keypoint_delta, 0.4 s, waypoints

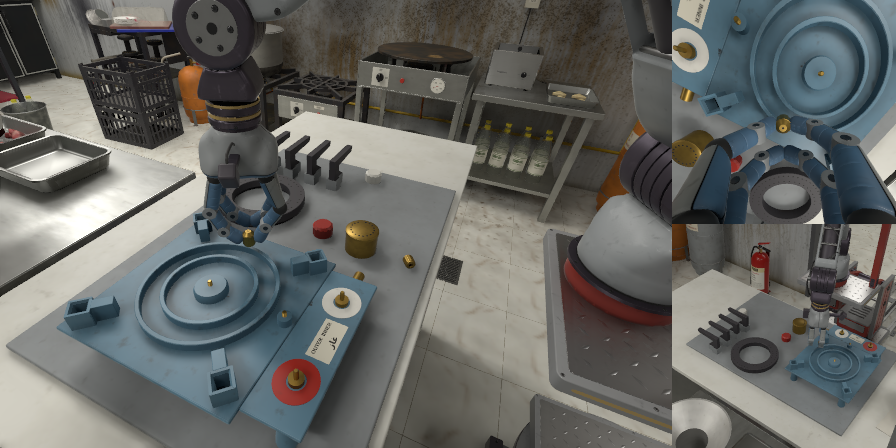R -110 303 399, 0 100 0, -99 0 -12, 11, tips 18 -14 146, 18 13 145, -18 5 144, -18 -6 145. Base. Camera 417, 3 59 80, 100 -4 0

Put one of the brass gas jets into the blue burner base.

R463496456483499509514499490t500510496i500486494m500489495r500511494 B500500500
